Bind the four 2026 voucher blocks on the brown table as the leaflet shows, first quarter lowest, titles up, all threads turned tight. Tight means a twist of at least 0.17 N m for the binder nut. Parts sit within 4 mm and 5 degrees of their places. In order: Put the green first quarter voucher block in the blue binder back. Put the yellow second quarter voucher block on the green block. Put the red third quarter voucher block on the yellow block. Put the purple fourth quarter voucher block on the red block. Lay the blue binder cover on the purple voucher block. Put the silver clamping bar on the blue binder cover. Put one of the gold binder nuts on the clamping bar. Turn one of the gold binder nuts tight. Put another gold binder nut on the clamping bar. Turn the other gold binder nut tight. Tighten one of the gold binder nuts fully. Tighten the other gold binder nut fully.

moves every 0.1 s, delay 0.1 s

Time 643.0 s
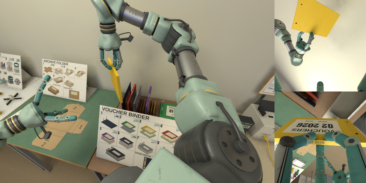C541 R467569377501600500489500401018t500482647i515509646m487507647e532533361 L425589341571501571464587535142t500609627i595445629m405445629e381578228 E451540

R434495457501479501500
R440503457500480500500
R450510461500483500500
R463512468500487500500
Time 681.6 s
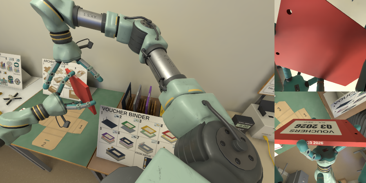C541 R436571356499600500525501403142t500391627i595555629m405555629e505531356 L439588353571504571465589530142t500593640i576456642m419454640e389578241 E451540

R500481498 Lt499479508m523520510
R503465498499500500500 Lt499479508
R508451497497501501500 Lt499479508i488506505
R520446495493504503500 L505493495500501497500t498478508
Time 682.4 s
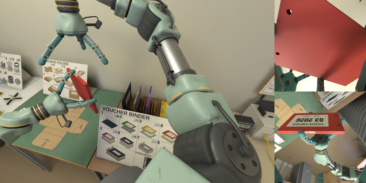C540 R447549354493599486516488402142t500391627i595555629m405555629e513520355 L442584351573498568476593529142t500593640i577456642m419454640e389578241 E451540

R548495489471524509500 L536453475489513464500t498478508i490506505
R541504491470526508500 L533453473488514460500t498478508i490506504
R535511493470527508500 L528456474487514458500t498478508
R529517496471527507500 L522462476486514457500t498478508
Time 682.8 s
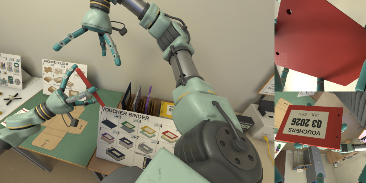C541 R461548351475588460493457410142t500391627i595555629m405555629e530533361 L453569343577475559519597517142t500592640i577456642m419454640e389582240 E451540

R525521499473526507500 L517469480485514457500t498478508
R520523502476523505500 L512478484485513458500t498478508i491505504
R515522503480519504500 L507487488485512460500t498477508
R509516503486513503500 L503496491486511464500t498477508
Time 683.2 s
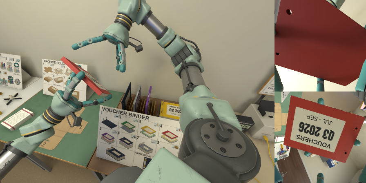C541 R469555351456571446474432431142t500391627i595555629m405555629e546552362 L458559337567449555563577495142t500592640i576456641m419454640e394594239 E451540

R504509501 L500502494488509469500t498477508i492505504
L499504496492506478500t498478508
L499503498496503487500t498478508
L499500498t498478508
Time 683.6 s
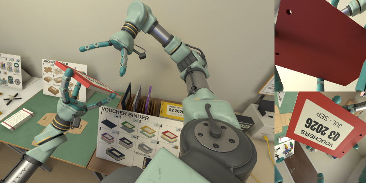C541 R470558352449565444470425440142t500391627i595555629m405555629e553558360 L458560336553437557583551480142t500592640i577456641m419454639e402606237 E451540

Lt498477508
Lt498477508i493505504m523522510
Lt498477508
R499500496 Lt498477508
R494507490500500499500 Lt498477508
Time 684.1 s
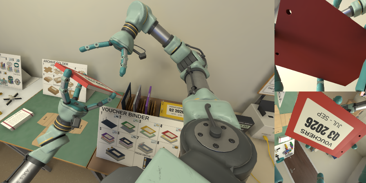C541 R470558352449565444470425440142t500391627i595555629m405555629e553558360 L458560336551435557585548479142t500592640i577456641m419454639e404608237 E451540

R487515483 Lt498477508
R481521477500501498500 Lt498477508
R479523475 Lt498477508
R481522476 Lt498477508
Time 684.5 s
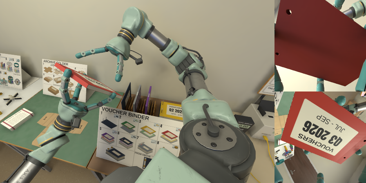C541 R466563347450566444469426441142t500391627i595555629m405555629e552560361 L458560336551435557585549479142t500592640i577456641m419454639e404608237 E451540

R484520479 Lt498477508
R490513485 Lt498477508
Lt498477508
Lt498477508
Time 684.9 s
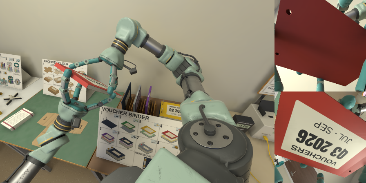C541 R461570341450566444468426441142t500391627i595555629m405555629e550565361 L458560336551435557585549479142t500592640i577456641m419454639e404608237 E451540

Lt498477508i493505503
Lt498477508
Lt498477508m523523510
Rt500508507i492495506m508495506 Lt498477508
Rt500512510i488493509m511493508 Lt498477508
Rt500511509i489493508m510494507 Lt498477508
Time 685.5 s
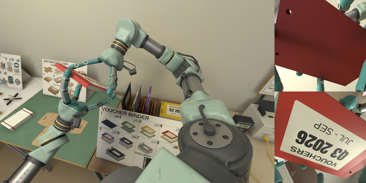C541 R461570341450566444468426441142t500392628i594554630m406555630e550565361 L458560336551435557585549479142t500592640i577456641m419454639e404608237 E451540

Rt500513509i490495507m509495506 Lt498477508
Rt500512508i490494508m509495507 Lt498477508
Rt500511507i490494507m511493508 Lt498477508
Rt500504503i499500501m502499501 Lt498477508
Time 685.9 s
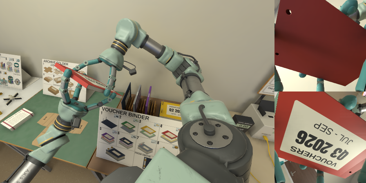C541 R461570341450566444468426441142t500408641i582547639m417548638e550565361 L458560336551435557585549479142t500592640i577456641m419454639e404608237 E451540

Rt500503501i491496504m510495505 Lt498477508
Rt500510503i481491508m518491508 Lt498477508
Rt500516505i474486510m526486510 Lt498477508
Lt498477508
R500499497500500500500m525488510 Lt498477508
Ri475488509 Lt498477508
Ri475489509 Lt498477508
Rm525489509 Lt498477508m523524510
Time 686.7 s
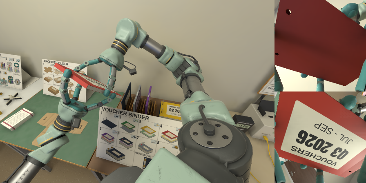C541 R461570341450566444468426441142t500412642i580544640m419545640e550565360 L458560336551436557585549479142t500592640i578456641m419454639e404608237 E451540

Lt498477508
L501498499500500500500t498483507i495503503m517517509
Lt499494503i498501501m506506504
Lt500501500i501500500m499500500
Lt500502498i502499498m498499498
Lt500503498i503498498m498499498
Ri475491509m525490509 Lt500503497i504498497m497499497
Lt500513489i513492492m488493492
Lt500515487i514492491m488493491
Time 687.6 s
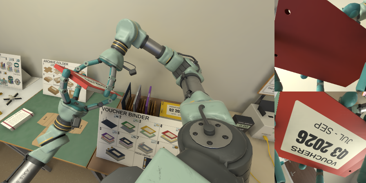C541 R461570341450566444468426441142t500412642i580544640m419545640e550565360 L458560336551436557585549479142t500597637i581454638m415451636e404608237 E451540

Lt500511491i511493492m492495493
Lt500503497
R501497500m526491509 L499500496i502498498m499499499
R508491507500501500500 L493507490
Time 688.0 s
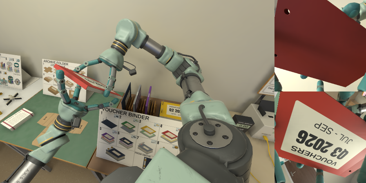C541 R461570341450566444468426441142t500412642i580544640m419545640e550565361 L458560336551436557585549479142t500608628i594446630m407446631e404608237 E451540

R517486516500503499500 L487515483501500502500
R532491527500510496500 L483520480505496511500i501500499
R544501536500518493500 L482520481510492522500
R552517541500524490500 L482518487516488534500
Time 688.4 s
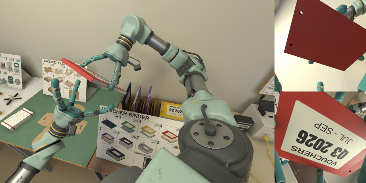C541 R467568347449567447463427443142t500412642i580544640m419545640e554563360 L454565332554437556582554482142t500608628i595445629m404445628e401609232 E451540

R556529543500527489500i474492509m526491509 L482517495518486542500
R556538541500526488500 L479519502519485545500i501499499
R556542539500525488500 L474522507519484546500
R555544536501523487500 L467525511518484546500
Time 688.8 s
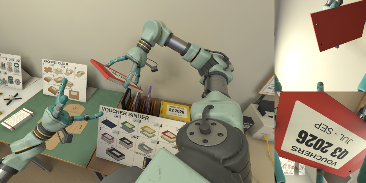C541 R484578362444574462440432458142t500412642i580545640m419545640e573558353 L448572331570455556551586507142t500608628i595445629m404445628e391600229 E451540

R555546533501522486500 L462527513517484546500
R555547530501521486500 L457527515515485545500
R556549528501520486500 L455527516514486543500
R557550526501519486500 L457523516511488537500
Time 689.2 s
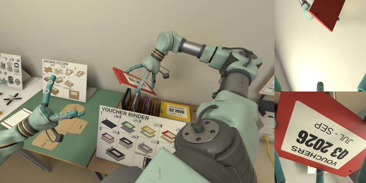C541 R502594374448582476422443475142t500412642i580545640m419545640e586551344 L436582336576482563499596529142t500608628i595445629m404445628e385589228 E451540

R558550525501517486500 L464518513508490529500
R558550523501516485500 L477510508505494518500
R558550521501516485500
R558551519501515485500t500512504m527492509 L496500500
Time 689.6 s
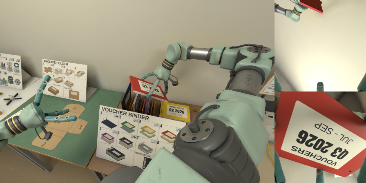C541 R520611384458590486410457491142t500412642i580545640m419545640e592545340 L425589340572499569467587536142t500608628i595445629m404445628e382582228 E451540

R559550518501514485500 L500499498500499501500
R560550516502513485500
R560550516502513484500
R560550514502512484500
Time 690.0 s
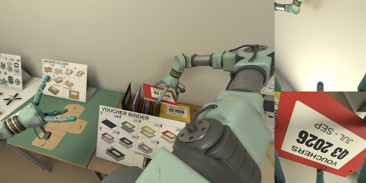C541 R540629390472596493404472506142t500413642i580545640m419546639e592544339 L424589340571500570465587536142t500608628i595445629m404445628e382582228 E451540

R559550514502511484500
R558549512503510484500
R556547511503510485500
R548541508503508487500 L500498498
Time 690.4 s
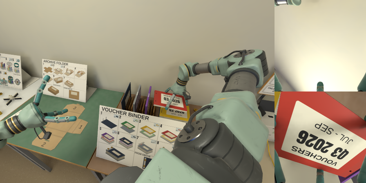C541 R559646396489599497402489518142t500413642i580545640m420546639e590549341 L424589340571500570465587535142t500608628i595445629m404445628e382582228 E451540

R538532506502507490500
R524519503501504493500t500511504i473492509
R512508501501502496500
hold
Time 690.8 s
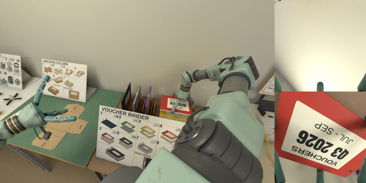C541 R572657398500600499403500525142t500413642i580545640m419546639e587555343 L424589340571500570465587535142t500608628i595445629m404445628e381581228 E451540

hold
R500497498
hold
hold
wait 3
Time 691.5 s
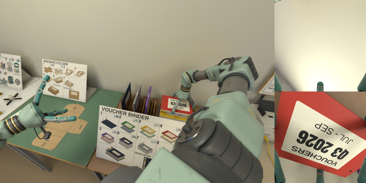C541 R572658398501600500403501525142t500413642i580546640m419546639e587556344 L424589340571500570465587535142t500608628i595445629m404445628e382581228 E451540

R500501498501500501500t500510504i473492509m528492510
R500505497
R501507497
R500505498500500501500
R500502498
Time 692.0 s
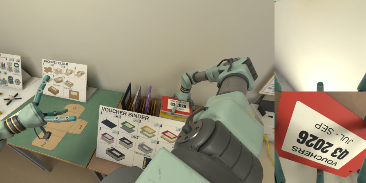C541 R572660398500600501403500525142t500413643i580546640m419547639e587556344 L424589340571500570465587535142t500608628i595445629m404445628e382581228 E451540

R500501498
R500502498
R500502498
R500501498
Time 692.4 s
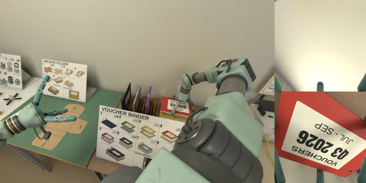C541 R572661398499600500403499525142t500413643i580546640m419547639e587558344 L424589340571500570465587535142t500608628i595445629m404445628e382581228 E451540

hold
hold
Rt500509504i472492509
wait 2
R500505498
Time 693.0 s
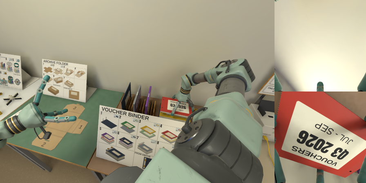C541 R572662398499600500403499525142t500413643i580546640m419547639e586558344 L424589340571500570465587535142t500608628i595445629m404445628e382581228 E451540

R500513498
R500520498t500508503m529492510
R500521499
R500517499
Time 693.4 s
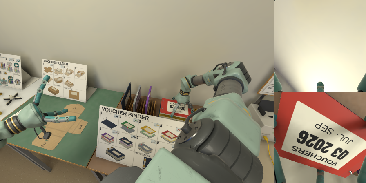C541 R572667398499600500403499525142t500413643i580546640m419547639e585561345 L424589340571500570465587535142t500608628i595445629m404445628e382581228 E451540

R500512498
R500506498
hold
hold
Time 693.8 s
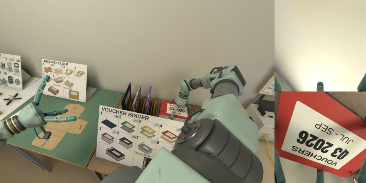C541 R573672398500600500403499525142t500412643i580546640m419547639e583566345 L424589340571500570465587535142t500608628i595445629m404445628e382581228 E451540

hold
Rt500508503m530492510
hold
R499499498t500504502i486496506m514496507
Rt500500501i500500501m500500501
Rt500499499i501501499m499501499
Rt500498498i502501498m498501498
Rt500497497i502502497m498502497
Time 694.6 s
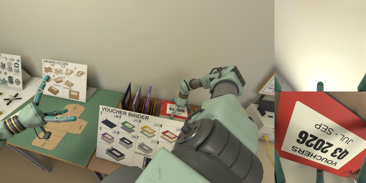C540 R572672398500600500403500525142t500411642i582547639m417547638e583566346 L424589341571500570465587535142t500608628i595445629m404445628e382582228 E451540

Rt500491493i506504495m494504495
Rt500491494i506504495
Rt500493495i504502497m498502498
Rt500496498
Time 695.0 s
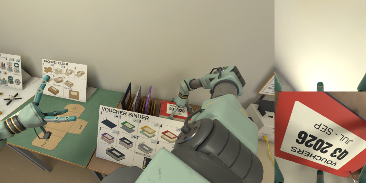C541 R572672398499600500403499525142t500402635i587550635m412551634e583566346 L424589341571500570465587535142t500608628i595445629m404445628e382581228 E451540

hold
R501493499
R501483499
R500469499
R500456498
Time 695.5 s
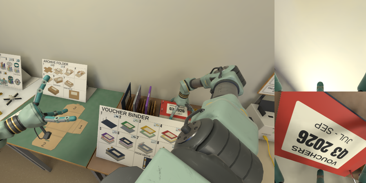C541 R572671398499600500403499525142t500399634i588550634m413551634e584565345 L424589341571500570465587535142t500608628i595445629m404445628e382582228 E451540

R499448498
R499444498
R499447499
R500454499e510479491
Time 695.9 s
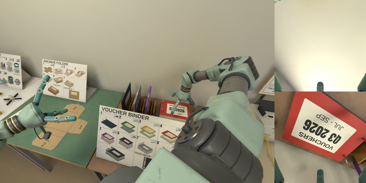C540 R572656398499600501403499525142t500399634i588550634m413551634e588554343 L424589340571500570465587536142t500608628i595445629m404445628e382581228 E451540

R500466499e507489494
R500480498
R500491498
hold
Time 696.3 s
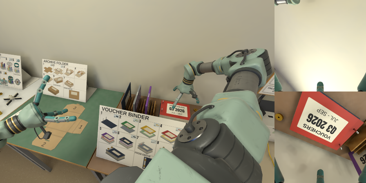C540 R572644399499600500403499525142t500399634i588550634m413551634e591547340 L424589341571500570465587535142t500608628i595445629m404445628e382582229 E451540

hold
R491491500500494500500t500505503i496498503m504498503
R480483501500488500500t500512509i489494509m510494509
R464474502500480500500m510494508
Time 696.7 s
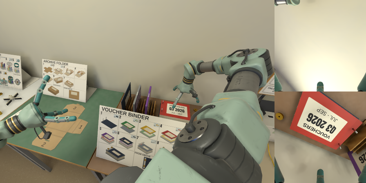C541 R571642399499600500403499522142t500402636i586549635m414550635e591547340 L424589341571500570465587535142t500608628i595445629m404445628e382582228 E451540

R453470503500473500500t500510507i489494508m511493508
R442469504500467500500t500510505i489494506m512493506
R436471506500463499500t500510504i489494504m510494504
R431476506500460499500i491495503m508495503
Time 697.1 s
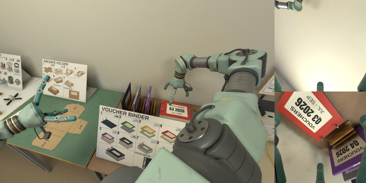C540 R556633400499600500400499492142t500416645i573542645m428542645e590549342 L424589341571500570465587535142t500608628i595445629m404445628e382582229 E451540

R429482507500459500500t500505501i490494501m510494501
R430490506500460500500t500504500i489493500m512493500
R434496506500462500500t500506500i490494500m510494500
R443502504501467500500t500510500i490494500m510494500
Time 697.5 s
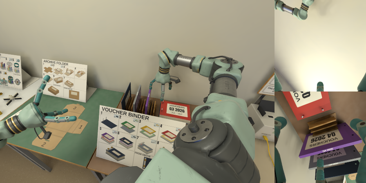C541 R533628403500600499414500448126t500423647i559534647m441534647e581559348 L424589341571500570465587535142t500608628i595445629m404445628e382582228 E451540

R455505503501474500500t500510500i490494500m511494500
R472504501501484500500t500509500i490494500m511494500
Rt500508500i490494500m510494500
Rt500508500i490494500m511494500
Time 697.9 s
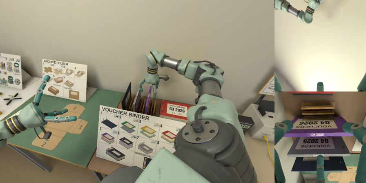C541 R519630404500600500432500427101t500435647i548527647m453527646e570567353 L424589340571500570465587535142t500608628i595445629m404445628e382581228 E451540

R500499498500499500500t500509500i490494500m511494500
Rt500510500i490494500m510494500
Rt500510500i489494500m510494500
Rt500510500i489494500m510494500
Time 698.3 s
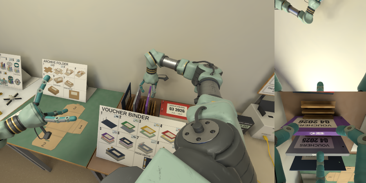C541 R518630404500600500433500426075t500447647i537521647m464521647e568568354 L424589340571500570465587535142t500608628i595445629m404445628e382581228 E451540

Rt500511500i489494500m510494500
Rt500512500i489494500m510494500
Rt500512500i490495500m509494500
Rt500513500i495497500m505497500
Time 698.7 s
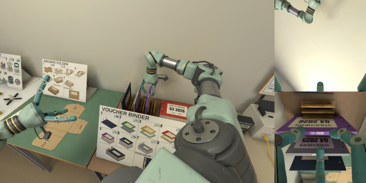C541 R518630404500600500433500426047t500460647i524514647m476514647e568568354 L424589340571500570465587535142t500608628i595445629m404445628e382581228 E451540

Rt500513500i496498500m504498500
Rt500512500
Rt500505498i492495497m508495497
Rt500502500i499499500m501500500
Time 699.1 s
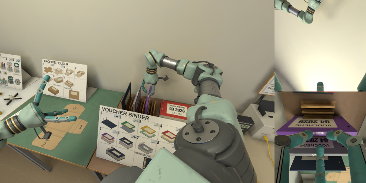C541 R518630404500600500433500426030t500476647i519511647m481511647e568568354 L424589340571500570465587535142t500608628i595445629m404445628e382581228 E451540

Rt500502500i501500500
Rm497502501
hold
hold
R500508498
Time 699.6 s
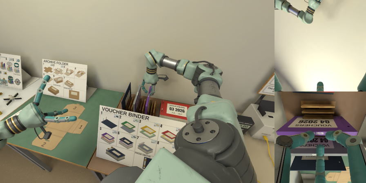C541 R518630404500600500433500426027t500478647i518510646m482511646e568568354 L424589340571500570465587535142t500608628i595445629m404445628e382581228 E451540

R501517498
R501524498500501500500
R501523499
R500520499
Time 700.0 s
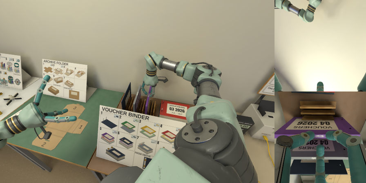C540 R518635404500600500433500426027t500478647i519511647m481511646e568570354 L424589341571500570465587535142t500608628i595445629m404445628e382581228 E451540

R500516498
R500510498
hold
hold
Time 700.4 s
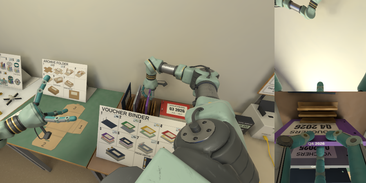C541 R518641404500600500432500426027t500478647i519511647m481511646e567572354 L424589340571500570465587535142t500608628i595445629m404445628e382581228 E451540

hold
Rt500503500i498499500m508495500
Rm514492493
Rm515491493
Rm515491491
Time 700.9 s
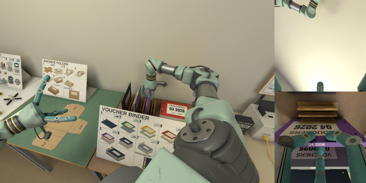C541 R518641404500600500433500426021t500480647i518510647m486508646e567572354 L424589340571500570465587535142t500608628i595445629m404445628e382581228 E451540

Rt500502499i497500500m515491490
R501498498t500503499i496500500
Rt500504498i494500499
Rt500505499i493501499
Rt500506498i493501498
Rt500507498i493502497
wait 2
R501486498
R500473498
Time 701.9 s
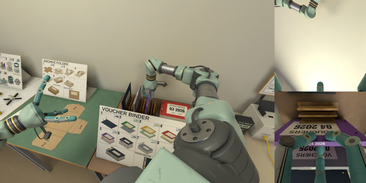C541 R519642404500600500432500426018t500482647i517510647m488507645e567572353 L424589340571500570465587535142t500608628i595445629m404445628e382581228 E451540

R500453498
R500440497
R500433497
R500436498
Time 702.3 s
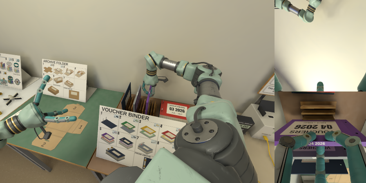C541 R519631404500600500432500426018t500482647i517510646m488507645e569568354 L424589340571500570465587535142t500608628i595445629m404445628e382581228 E451540

R500447498
R500461498
R500476498
hold
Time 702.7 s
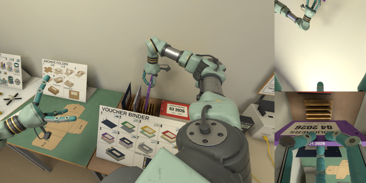C541 R519613404500600500433500426018t500482647i517510646m489507644e569562355 L424589340571500570465587535142t500608628i595445629m404445628e382582228 E451540

hold
hold
hold
hold
